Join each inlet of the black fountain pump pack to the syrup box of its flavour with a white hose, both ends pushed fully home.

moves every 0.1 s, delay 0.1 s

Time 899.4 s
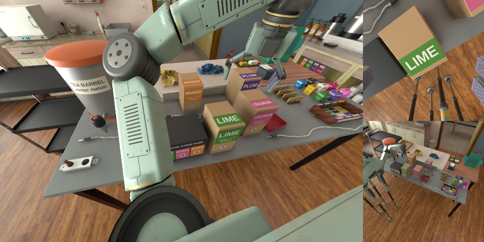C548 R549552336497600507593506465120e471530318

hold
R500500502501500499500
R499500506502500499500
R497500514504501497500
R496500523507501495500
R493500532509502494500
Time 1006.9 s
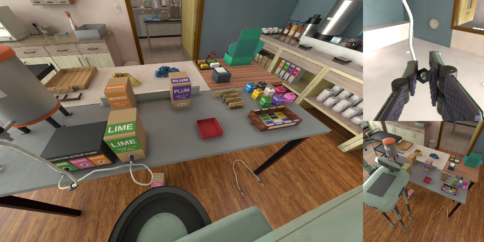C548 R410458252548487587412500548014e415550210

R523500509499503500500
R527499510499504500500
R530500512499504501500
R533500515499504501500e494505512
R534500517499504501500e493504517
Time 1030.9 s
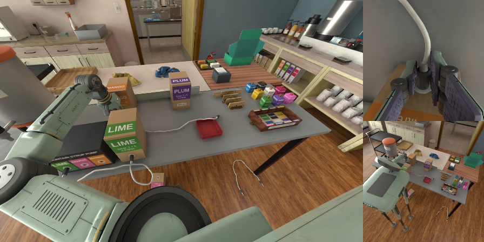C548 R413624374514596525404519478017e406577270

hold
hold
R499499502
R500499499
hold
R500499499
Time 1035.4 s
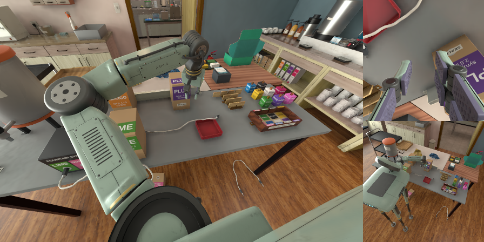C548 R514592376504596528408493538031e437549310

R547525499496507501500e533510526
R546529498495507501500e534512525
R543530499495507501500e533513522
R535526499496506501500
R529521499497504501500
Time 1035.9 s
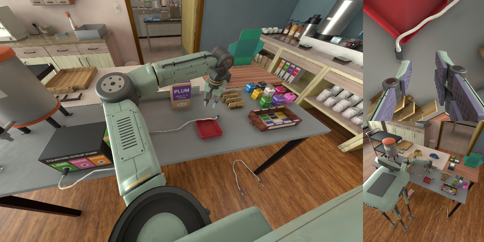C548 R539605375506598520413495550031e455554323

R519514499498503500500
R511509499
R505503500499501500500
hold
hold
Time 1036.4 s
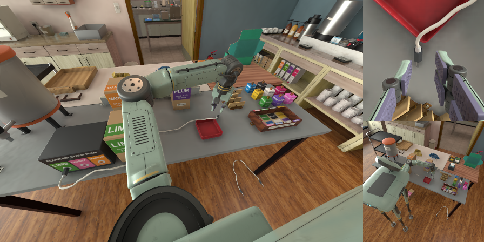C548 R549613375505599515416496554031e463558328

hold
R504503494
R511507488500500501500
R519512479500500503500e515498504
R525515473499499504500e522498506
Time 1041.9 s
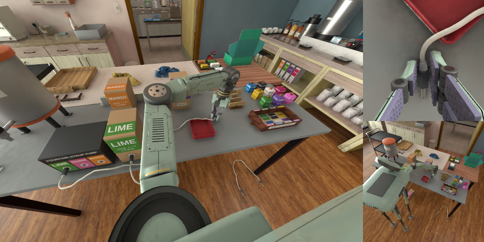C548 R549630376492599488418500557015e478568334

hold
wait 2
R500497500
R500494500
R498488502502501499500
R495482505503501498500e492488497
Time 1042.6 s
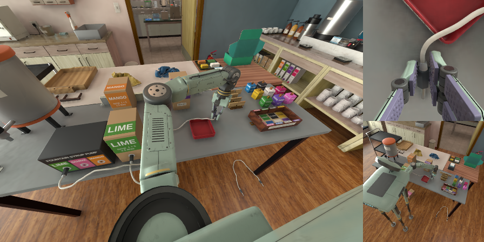C548 R549628376492599489418500557015e478567333

R491474508505502497500e487483495
R489468510506503497500e484482493
R485461513508504496500e480480491
R481457515509505496500e478479489
R478454516510505496500e476479487
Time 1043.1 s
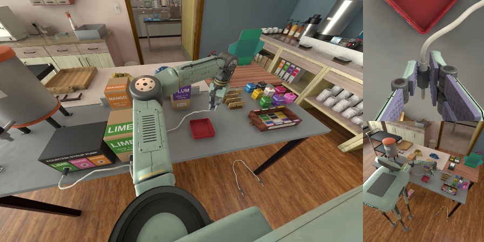C548 R543612381498600500421498561015e471559330

R475454516511505497500e477480487
R474455515510506498500e480481487
R473456515509506500500e483481486
R471455515508505501500e486480486
R470456514508505501500e487481487
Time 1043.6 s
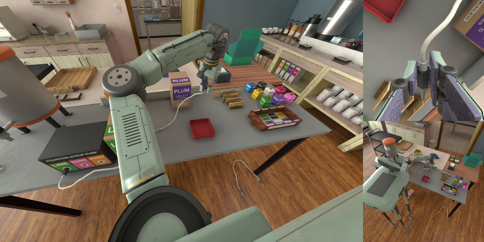C548 R529588389503598518428489568015e459548323

R470455515508505502500e488482486
R470455515508505502500e490483486
R471456514508505502500e492491491
R469455513508505502500e492496493
R467458511508505502500
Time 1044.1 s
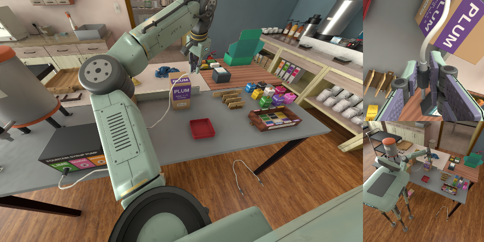C548 R513564396503595532435477572015e454540317

R465461509507504503500
R462463506507503504500
R459464503506503505500
R457468499505502506500e488485482
R456470497505501507500e487487481
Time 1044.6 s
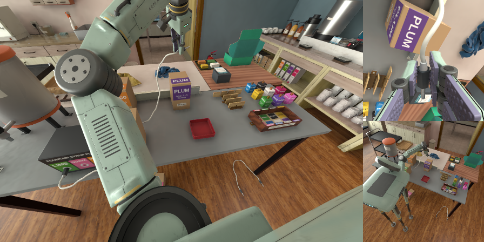C548 R494544399500590543442465573015e449536311

R453470495505501507500e486496486
R452471495505501507500
R453473495504501507500
R454472495504501507500
R453472494504501507500
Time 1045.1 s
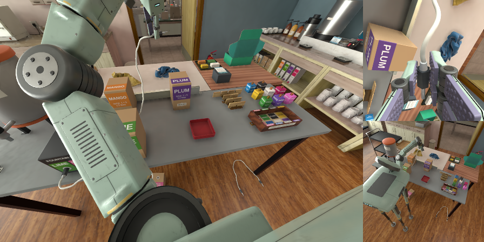C548 R469529397490586550448452571015e442531303

R452473494505500507500e491490482
R453475493504500506500
R453477490504499506500e490499489
R452480487504498505500
R451486484503496505500
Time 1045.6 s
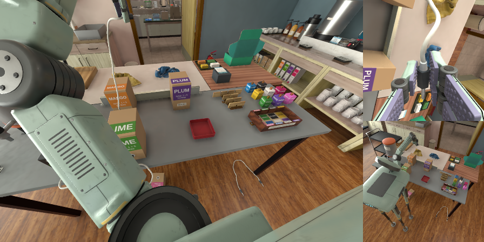C548 R444515392481580556454442567015e437528295

R452490481502494504500
R453493478502493504500
R451496475501492503500e483500476
R451497474501492503500e484500475
R452497474501491503500e486501477
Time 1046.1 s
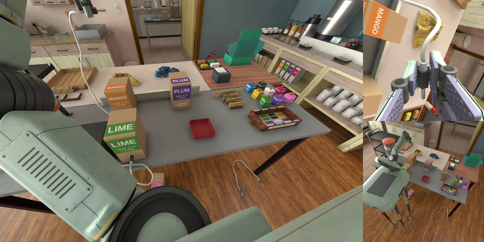C548 R418511381469577556451437560015e429529285

R452498474501491503500e487503478
R455498476501492502500e489502480
R459498478501493502500e491502483
R467498482501494502500e494501486
R475499487501496502500
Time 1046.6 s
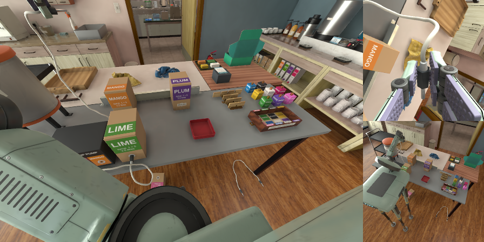C548 R394510368459574553446433551015e423530274

R483499491500497502500
R489499494500498501500
R495499497
hold
hold
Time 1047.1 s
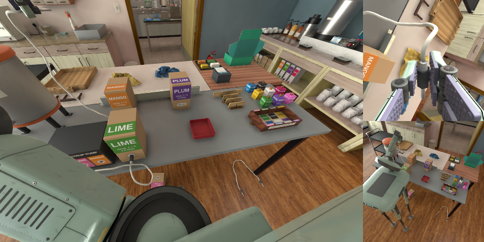C548 R388509364455573551445432549015e421530271

hold
hold
hold
R501500501
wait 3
R501500499501499499500
R503500499501497498500
R505501499501495496500
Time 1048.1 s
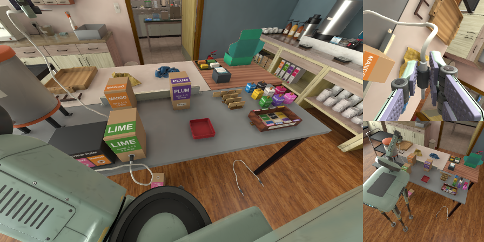C548 R388509364455573551444432548015e421530271

R508501500501494494500
R511502500502492491500
R513502499503490489500
R515502499504488488500
R516502498504487487500
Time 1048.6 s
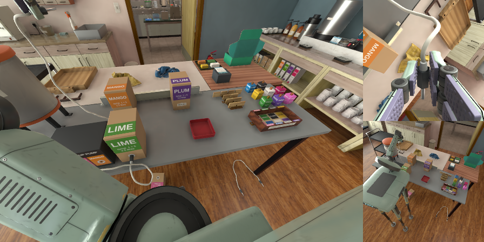C548 R393510364459578548428440536015e423529273

R518502498504487486500
R517502499503487486500
R517503499503487486500e504497504
R518503499504486486500
R517503498504487486500
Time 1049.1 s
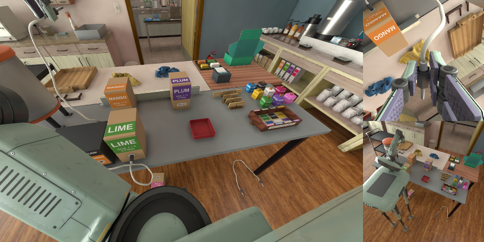C548 R402511363468584545410459512015e424528276

R517503499504487486500
R516503499503487486500
R517503498503487486500
R517504493503488487500
R516506488502489489500e492506491
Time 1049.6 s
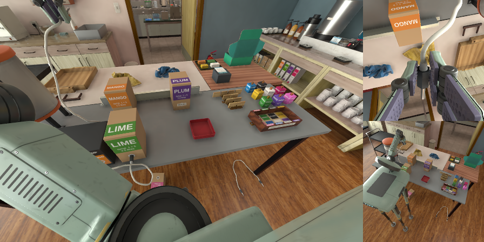C548 R412513362479587544402483487015e424530278

R514510480501490491500e488505481
R513512474499492492500e487504474
R512515467498494494500e486504468
R511518460496495495500e487505463
R510520456495495496500e488505460
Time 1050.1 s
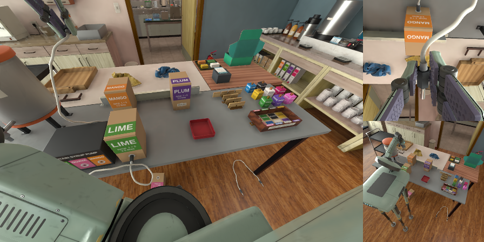C548 R419520349484589542404496471015e418533267

R510520455495496496500e490505459
R510520457495497497500e492505460
R509518461495497497500e495505465
R508514468496497498500e498503471
R506511474497498498500e501500473
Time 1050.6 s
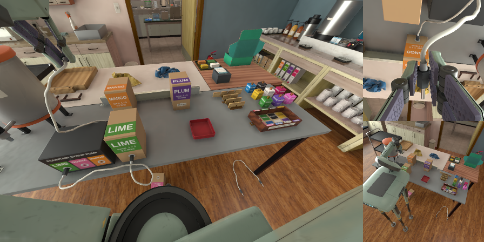C548 R424530327486593534407499464015e413536246

R504508482e502499480
R502504490498499499500
R501502496
hold
hold
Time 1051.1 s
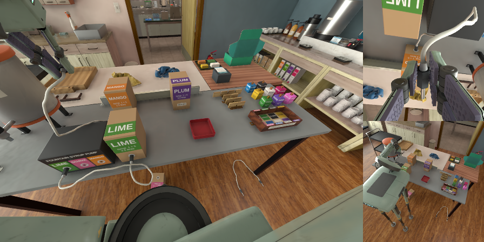C548 R426532321487594531407500462015e414536238

hold
R501501499500502500500
R503502498500504500500
R505503497499507500500
R508505496499510500500e499502494
R511508495498513499500e501500489
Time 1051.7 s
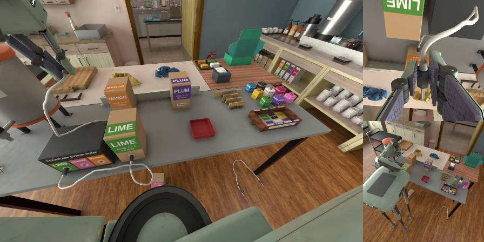C548 R427533320489594532405499468015e413537238

R513509493498515499500e499503491
R514510493498517499500e498505493
R515510493498518499500e500503491
R515510491497518498500e502500489
R515510490498519498500e501502489
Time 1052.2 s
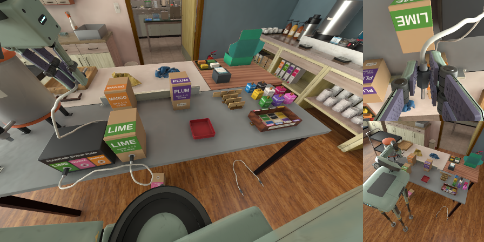C548 R434538317498595530400500495015e413538233

R514511487498518499500e498507491
R514512483498517499500e498508488
R513513478498517498500e500508482
R512514473498517498500e499513480
R511515468498516498500e502512474
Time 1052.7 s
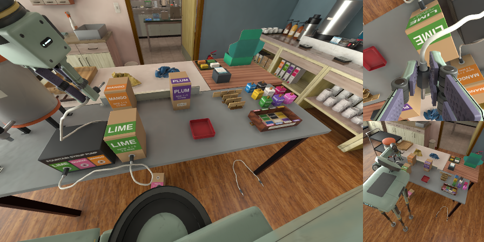C548 R442544309510596525404502528015e413541226

R511515466498516498500e503512472
R511514465498515498500e507509469
R510513467498515498500e507510472
R508512471498513498500e508508475
R506509477498510498500e508505479
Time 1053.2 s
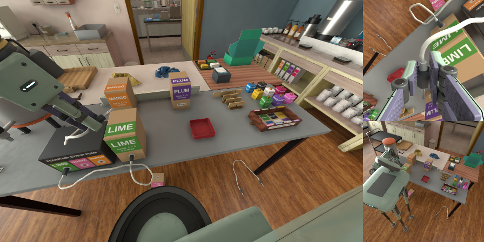C548 R447552292519596519416506553015e415548211

R504506485499506499500e506503486
R503504491499504499500e502503493
R501502496
hold
R500500500
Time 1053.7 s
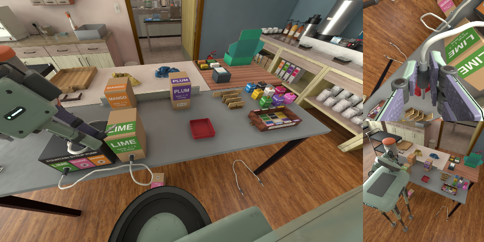C548 R450555284523596515422509562015e417550205

hold
R500499501
R499498503501500500500
R499495505502500501500
R499490510503500501500
R498486515504500501500
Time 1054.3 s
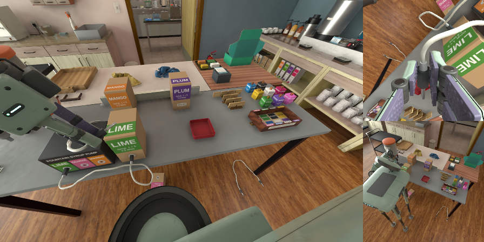C548 R449554285522596517422507562015e417550205

R497481521505499501500
R497477526507499502500e501483515
R497474529507499502500e502481516
R496474530507499503500e500483520
R496474531507498503500e494490530
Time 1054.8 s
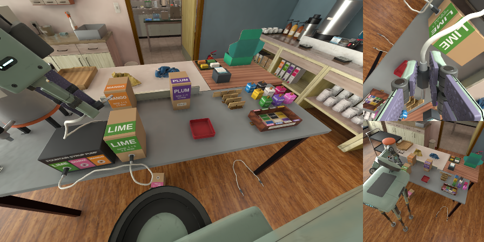C548 R448542298520594526421499562015e417542213

R496475530507499504500e489497539
R496475531506499504500e491496540
R496475532506498505500e496492538
R497476531506498505500e500490535
R496476530506499505500e503489532
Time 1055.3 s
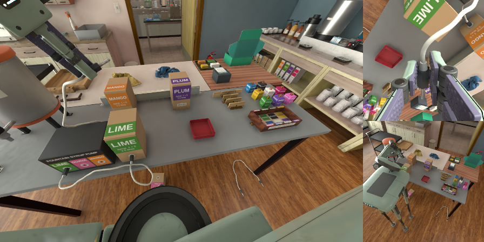C548 R445529314512592537420487559015e413538232

R496476531506499505500e504489532
R496477530505499505500
R497481525504499504500
R497485519504499503500e506492516
R498489513503499502500e503497512
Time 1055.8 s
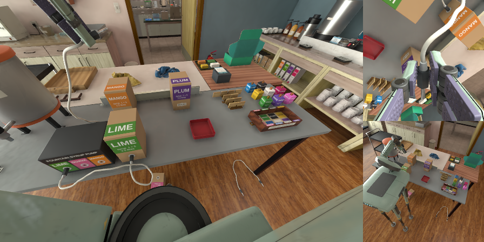C548 R443517329505590544421476556015e416531247

R499494508502499502500
R500497504
hold
hold
hold
hold
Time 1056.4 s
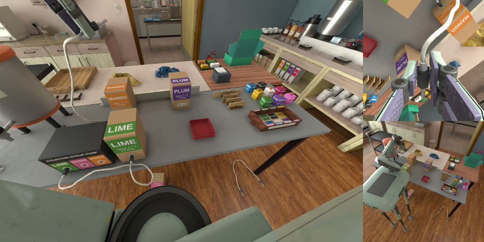C548 R443515332502589546421473555015e417529251

R503500500
R507499501500501500500
R513498502500502500500
R519497502500502500500
R524496503500502500500
R527495504500503500500
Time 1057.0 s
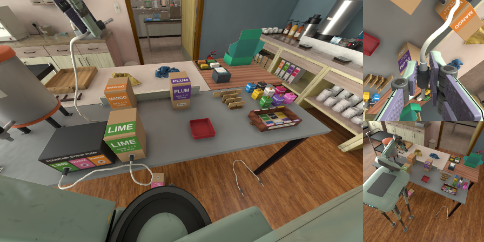C548 R448514333503589546422473557015e418528253

R527495504501503500500e508491507
R526496504501503500500e508490505
R525496504501503500500
R522496503500502500500
R516498502500502500500
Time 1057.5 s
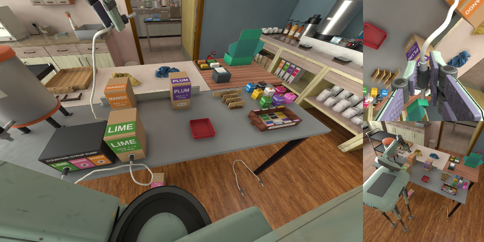C548 R462512335505588547425472560015e422524257

R509499501
R504499501e500501506
hold
hold
hold
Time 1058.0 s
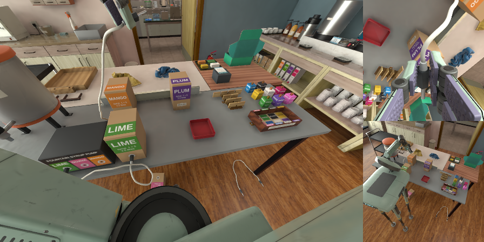C548 R467511336506588547426472562015e423523260

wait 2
R500502498
R500505495499501500500
R501510490498502499500
R501514485497503498500
R502519480496503497500
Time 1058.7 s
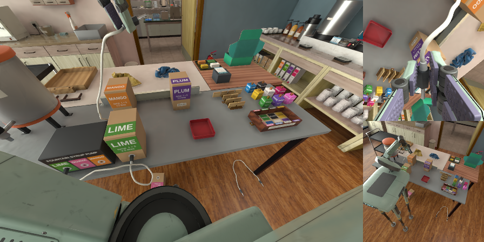C548 R467513334507589545427473563015e422525259

R502523477495504496500
R502525475494505496500e486520489
R501526473494505496500
R501526472494505496500
R500526471494505496500e487522486
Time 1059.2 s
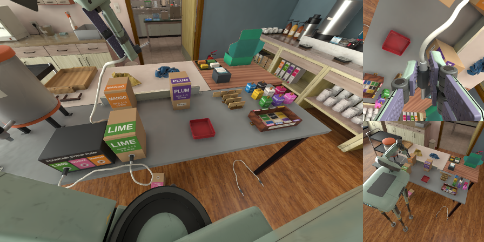C548 R468525322515591538430483570015e415534254

R497524472494504497500e491514474
R496524471493504498500e493513470
R496524471493504498500e493517477
R495525471493504498500e494517474
R495524471493504498500e497513468
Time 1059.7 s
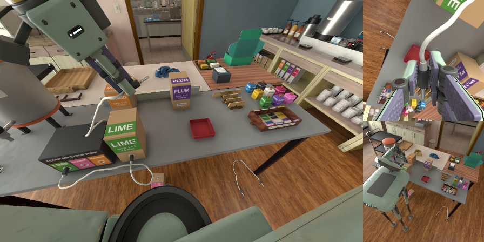C548 R467538306523594526435494576015e409544243

R495524471494504498500e501509463
R494525472494503498500e502511463
R493526473494503499500e501515469
R493526475494502500500e504512468
R492527477495502501500e507510466
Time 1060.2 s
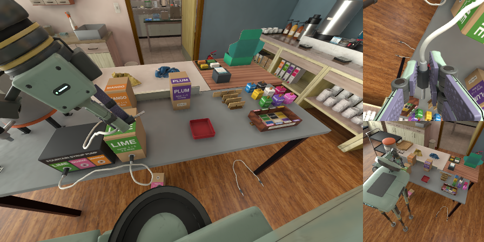C548 R464552291527595515440505580015e409552225

R491528478496501503500e511506464
R490530478496501503500e516503458
R490530480496500503500e520500456
R489530480496500504500e522499459
R489529480496500504500e521501465
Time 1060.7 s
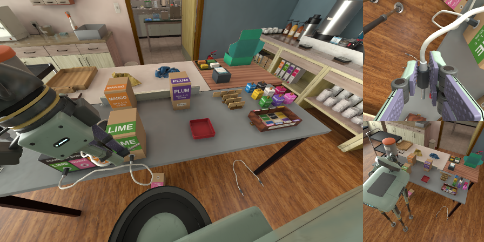C548 R459567280524597507441509580015e416555204

R490527481497500503500e522501467
R492524484497500503500e522498470
R494518487e521495477
R496512491498501502500e513497486
R497507495
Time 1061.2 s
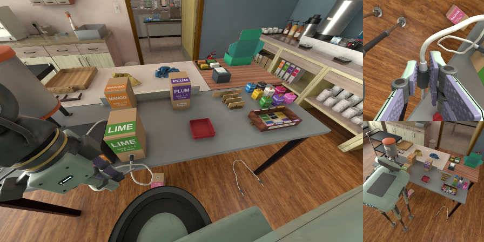C548 R455580271519598501441510580015e427555188

R498504498
hold
hold
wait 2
R500500501 B499500500
R499500503 B497500500
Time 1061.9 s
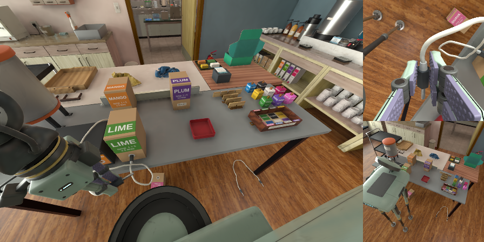C548 R454582269518598500441511580015e428555186

R498500505 B495500500
R498500506 B493500500
R498500507 B492500500
R498499509 B491500500
R497499511 B490500500
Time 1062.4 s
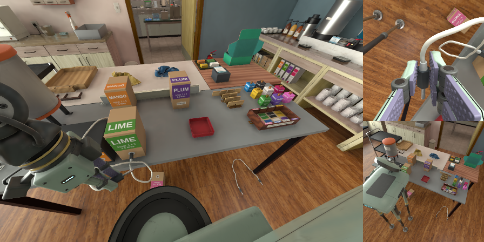C548 R453582272518598500441511580015e427554189

R496500511e496493508 B489501500
R496500512 B488501500
R496500513 B486501500
R496500514 B485500500
R496500515 B484501500
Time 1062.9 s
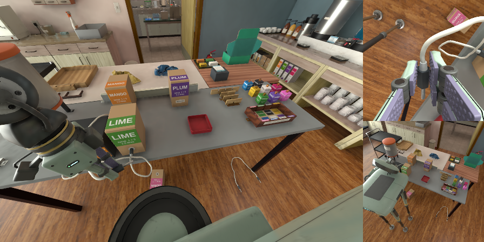C548 R451583279518598500441511580015e423551195

R495500516e494493513 B484501500
R495500516e495492513 B484501500
R495500516e495493514 B483500500
R495500517 B483500500
R495499517 B483501500
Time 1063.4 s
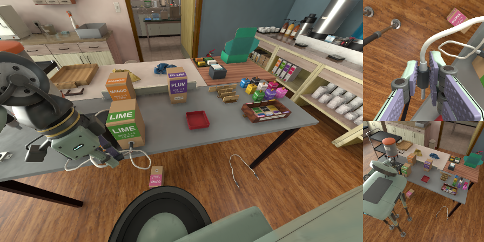C548 R448582287518598500441511580015e420547202

R495500517 B483501500
R495500517 B483501500
R496500516e496493513 B483501500
R496500515 B484501500
R495500514 B485500500
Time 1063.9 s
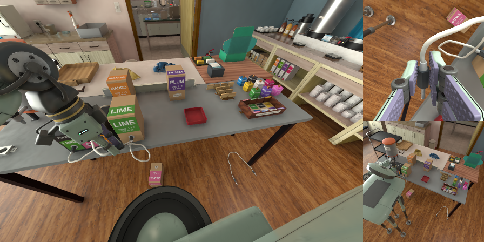C548 R446583296518598500441511580015e417545210

R495500515 B486500500
R496500514 B486501500
R497500512 B487501500
R497500510 B489501500
R497500510e500495507 B490500500
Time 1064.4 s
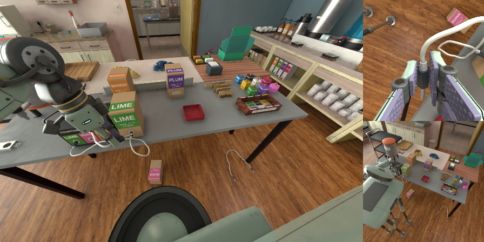C548 R444583303518598500441511580015e414544217

R497500509e500496507 B491500500
R498500507e499498506 B493500500
R498500505 B494500500
R499500505 B496500500
B497500500
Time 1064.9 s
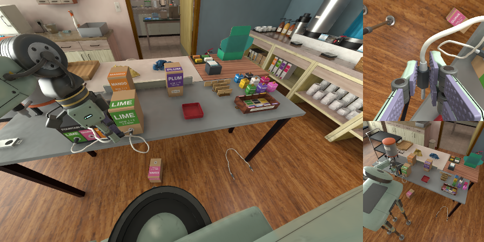C548 R442583307518598500441511580015e414542220

R500500501
hold
hold
R502502501500501500500
R506504501501503500500
R511508502502506500500
